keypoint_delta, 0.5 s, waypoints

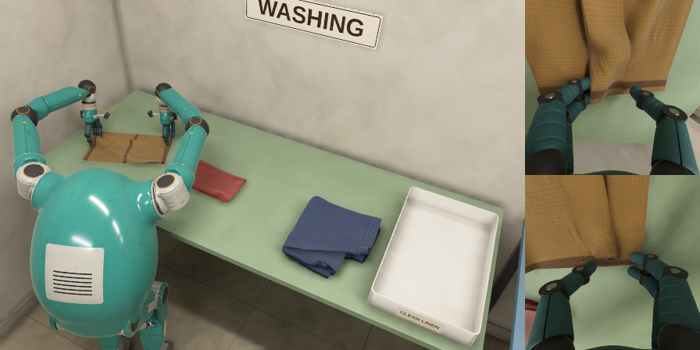R -380 1268 1692, -1 100 -5, 8 5 100, 46, tips 0 -32 147, 12 32 148, -12 30 147. L -707 1267 1661, -1 97 -23, -9 -23 -97, 47, tips 0 34 147, 12 -32 148, -12 -29 148. Base. Camera 1297, 2 66 75, 100 -3 0

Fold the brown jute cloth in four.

R497499493500502485504497533t500488499i500510499m500513499 L502498489498506497502501545t500510499i500489499m500486498 B500500500
